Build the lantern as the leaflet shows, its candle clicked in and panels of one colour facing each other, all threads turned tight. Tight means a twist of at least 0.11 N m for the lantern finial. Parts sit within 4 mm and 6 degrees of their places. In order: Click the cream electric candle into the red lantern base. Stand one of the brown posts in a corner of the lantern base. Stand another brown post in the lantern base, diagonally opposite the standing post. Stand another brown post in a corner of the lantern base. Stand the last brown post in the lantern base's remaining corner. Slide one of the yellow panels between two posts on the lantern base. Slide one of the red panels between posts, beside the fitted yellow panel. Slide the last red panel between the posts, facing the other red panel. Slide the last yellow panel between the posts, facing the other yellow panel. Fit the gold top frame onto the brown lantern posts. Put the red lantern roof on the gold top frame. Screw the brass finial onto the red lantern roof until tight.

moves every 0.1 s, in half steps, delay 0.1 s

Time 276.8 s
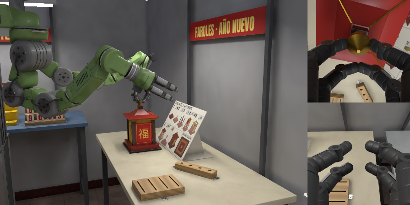C510 R515539508581550530535500406017t518483647i518517646m482517646r482483647e404548517 L480574682500600500593500538025t519520645i518479645m482495640r482505640e416540651

L479498499500602500500
L485498500500564500500
L494498501500524500500
Le489468496
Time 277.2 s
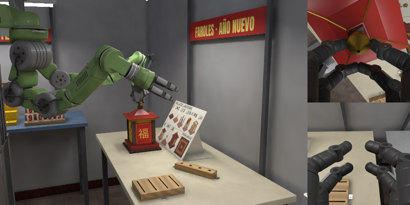C510 R515539508581550530535500406017t518483647i518517646m482517646r482483647e404548517 L477575682500600501598500480025t519520645i518479645m482495640r482505640e413540650

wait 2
Lt500476489i501535483m500520488r500480488
Lt500491497i500513496m500507497r500493497
Lt500501500i500500501m500500501r500500501
L496498500t500501500i500499500m500499500r500501500
Lt500501500i500498500m500499500r500501500
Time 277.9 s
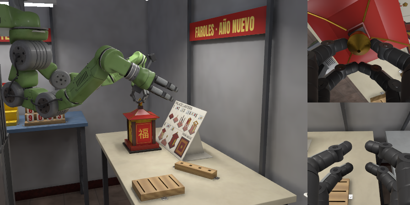C510 R515539508581550530535500406017t518483647i518517646m482517646r482483647e404548517 L478574682500600501598500480028t519522646i518478646m482493642r482506642e413540650

Lt500501499i500498499m500499499r500502499
Lt500505500i500494500m500492501r500508501
Lt500507500i500494500m500485503r500516503
Lt500506501i500496501m500484504r500517504
Lt500502501i500499501m500487504r500513504
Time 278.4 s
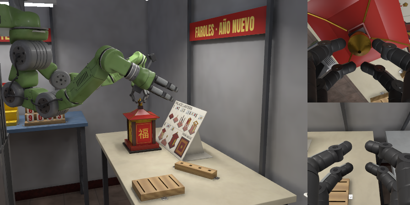C510 R515539508581550530535500406017t518483647i518517646m482517646r482483647e404548517 L478575682500600501598500480038t519527646i518473646m482486642r482514642e413540650

L497498499500492500500m500492503r500508503
L504498498500456500500
L511498499500416500500m500497500
L514498502500394500500m500498500r500502500
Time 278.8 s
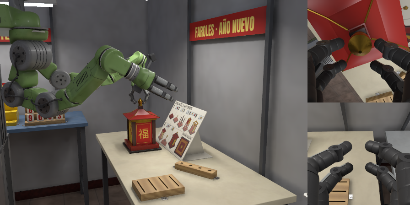C510 R515539508581550530535500406017t518483647i518517646m482517646r482483647e404548517 L478574682500600501600500493041t519529647i518472647m482473647r482527647e413539650

L513498505501390497500r500501500
L511496508501390497500
L507498510500390500500
L506496513500390500500
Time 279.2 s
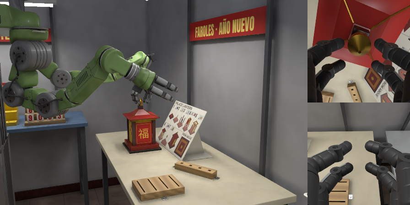C510 R515539508581550530535500406017t518483647i518517646m482517646r482483647e404548517 L481575683500600500575500566041t519529647i518472647m482472646r482528647e415534651

L503498516500392500500
L499498518500392500500
L497498517502392499500
L493500514501390497500
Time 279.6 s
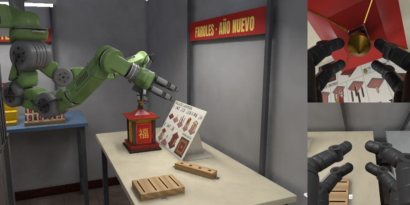C510 R515539508581550530535500406017t518483647i518517646m482517646r482483647e404548517 L483574687499600500504500600041t519529647i518472647m482472646r482528647e416527653

L491498513499390498500
L486498513500390500500e494486507
L485496511500390500500e494494507
Re500500500 L482498508500390500500e491500504
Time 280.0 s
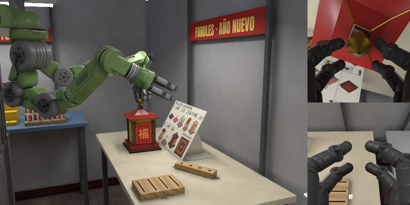C510 R515539508581550530535500406017t518483647i518517646m482517646r482483647e404548517 L482574690499600500430500572041t519529647i518472647m482472646r482528647e414523654

L481500507500390500500e491508504
Re504504498 L481500502500392500500e488506499
L481498498500390500500e488506499
Re502502499 L481496493500390500500e487506495
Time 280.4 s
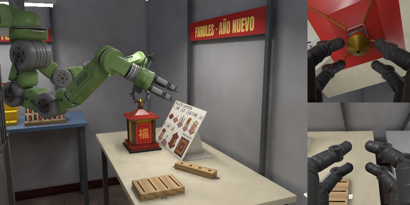C510 R515539508581550530535500406017t518483647i518517646m482517646r482483647e404549517 L478575691500600500400500499041t519529647i518472647m482472646r482528647e412524654

Re502504499 L481500491500390500500e488506492
L484498490500390500500e489508494
Re504504498 L485500487500390500500e489504492
L491500485500390500500e491502491
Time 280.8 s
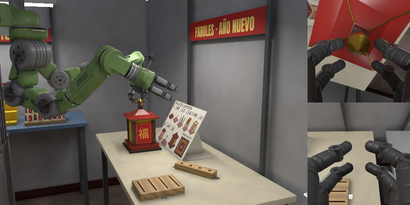C510 R515539508581550530535500406017t518483647i518517646m482517646r482483647e405549517 L475574690500600500432500427041t519529647i518472647m482472646r482528647e408526653

Re502502499 L492498484500390500500e496502491
L496498482500390500500e498504492
L499498483500392500500e500502491
L503498483500392500500
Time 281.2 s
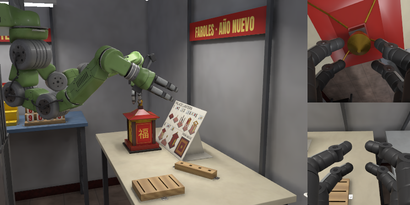C510 R515539508581550530534500406017t518483647i518517646m482517646r482483647e405550517 L474574686500600500506500400041t519529647i518472647m482472646r482528647e407526650

L504500485500398500500t499497500i500503500m500503500r500497500e504496494
L503498492499434498500t499492500i500508500m500508500r500491500e505504497
L499498498500474500500t500497500i500502500m500502500r500498500
L498496501t500491497i500514496m500514496r500486496
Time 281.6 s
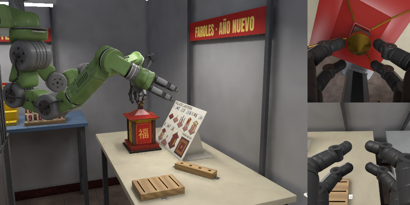C510 R515539508581550530535500406017t518483647i518517646m482517646r482483647e405550517 L475575683500600500567500426035t518526647i518474647m482474646r482525647e407526649

Lt500479492i500530487m500530488r500470487
Lt500468484i500543475m500542476r500457475
L496498500499508498500t500468484i500543474m500534479r500466478
Re495488503 L494498505499546498500t500467483i500544473m500527483r500473483
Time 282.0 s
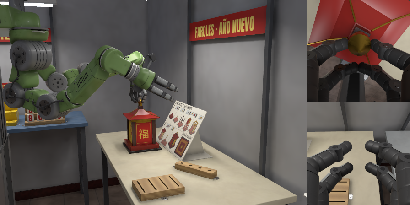C510 R515539508581550530535500406017t518483647i518517646m482517646r482483647e405550517 L475574684500600500569500427025t518521646i518480645m482494640r482505640e407526649

L490498511500586500500t500468484
Re498492501 L490498516500606500500e505522511
Re500496500 L494498516500610500500e508524512
Re500496500 L499498516500610500500e510520513
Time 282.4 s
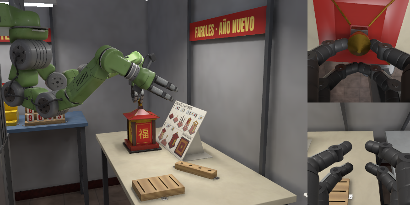C510 R515539508581550530535500406017t518483647i518517646m482517646r482483647e404548517 L474575686500600500523500403025t518520645i518480645m482495640r482504640e407529650

L501498517500610500500
L504498514500610500500
L506498513500610500500
L509498509500610500500
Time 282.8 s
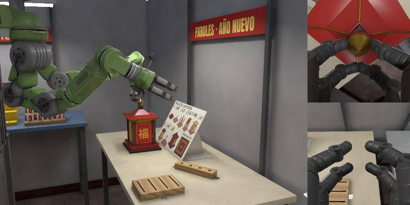C510 R515539508581550530535500406017t518483647i518517646m482517646r482483647e404548517 L475575689500600500445500416025t518520645i518480645m482495641r482504640e409532653

L511498508499610498500
L513498505499610498500
L513498500500610500500
L514498496502610499500
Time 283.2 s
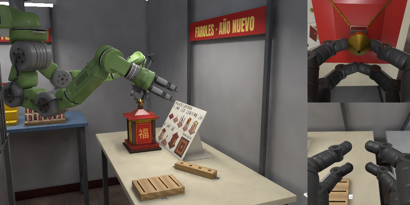C510 R515539508581550530535500406017t518483647i518517646m482517646r482483647e404548517 L478575691500600499402500482025t518520645i518480645m482495641r482504640e413533655

L513498494502610499500
L511498490500610500500
L510498489500610500500
L507498486500610500500
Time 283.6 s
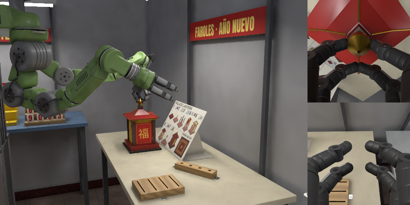C510 R515539508581550530535500406017t518483647i518517646m482517646r482483647e404548517 L481575690499600500419500559025t518520645i518480645m482495641r482504640e416534655

L503498483500610500500
L501498482500610500500
L499498483500608500500
L494498483500608500500e500506491
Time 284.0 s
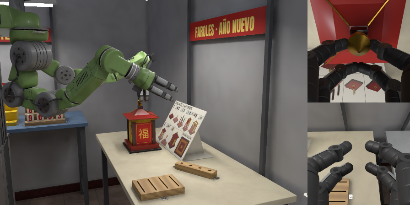C510 R515539508581550530535500406017t518483647i518517646m482517646r482483647e404548517 L483575687499600500487500599025t518520645i518480645m482495641r482504640e417536654

Re504504498 L490498483500610500500
L486498484500610500500
L485498487500610500500
L484498490500610500500
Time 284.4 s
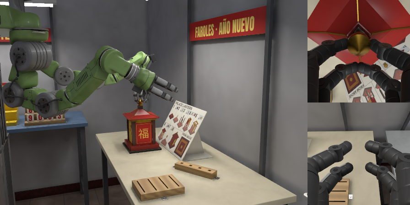C510 R515540508581550530535500406017t518483647i518517646m482517646r482483647e404549517 L482575684500600501562500578025t518520645i518480645m482495641r482504640e417539652

L481498491500610500500
L478498495500610500500
L479498499500602500500
L487498500500564500500
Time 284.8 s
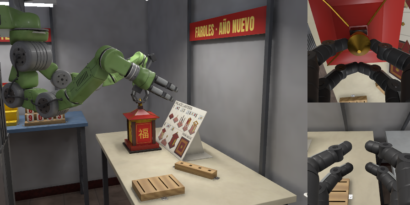C510 R515539508581550530535500406017t518483647i518517646m482517646r482483647e404548517 L479575682500600501600500508025t518520645i518480645m482495641r482504640e414540651

L494498501500524500500
hold
hold
hold
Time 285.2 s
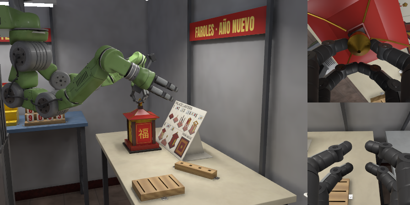C510 R515539508581550530535500406017t518483647i518517646m482517646r482483647e404548517 L478575682500600501598500480025t518520645i518480645m482495641r482504640e413541650

Lt500475489i500536483m500521488r500479488
Lt500491497i500513496m500508496r500492496
Lt500501500i500500501m500499500r500501500
Lt500501500i500499500
Lt500501500i500498500m500499500r500501500
Lt500501500m500499500r500501500
Lt500505500i500495500m500492501r500508501
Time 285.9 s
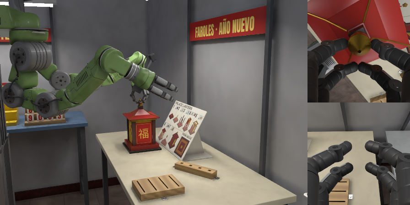C510 R515539508581550530535500406017t518483647i518517646m482517646r482483647e404548517 L478575682500600501598500480030t518523646i518477646m482492641r482507641e413540650

Lt500508500i500494500m500485503r500516503
Lt500506500m500484504r500517504
Lt500502501i500498501m500487504r500514504
L497498499500494500500t500498500m500492502r500508502
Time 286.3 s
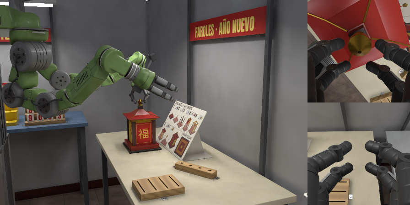C510 R515539508581550530535500406017t518483647i518517646m482517646r482483647e404548517 L478575682500600501598500480043t518530646i518472646m482478645r482521645e413540650

L504498498500458500500t500498500r500505501
L510498498500420500500t500499500
L513498500500400500500
L511498506500396500500
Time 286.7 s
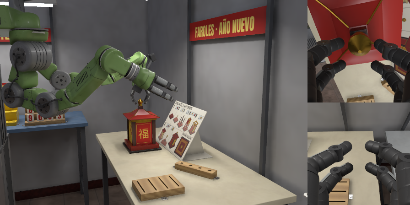C510 R515539508581550530535500406017t518483647i518517646m482517646r482483647e404548517 L479575682500600501598500519041t518529646i518472647m482472646r482528646e413539650

L511498508500398500500m500499500
L509498509499398498500
L506496513501396497500
L502498514500396500500
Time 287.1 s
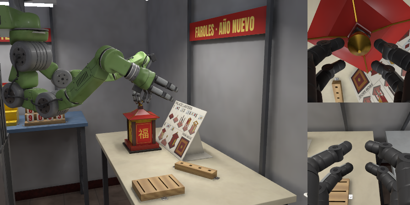C510 R515539508581550530535500406017t518483647i518517646m482517646r482483647e404548517 L482575684500600500558500582041t518529647i518472647m482472646r482528646e415533651

L501498513500398500500
L500498513500398500500
L494500516500396500500
L492498517502396499500
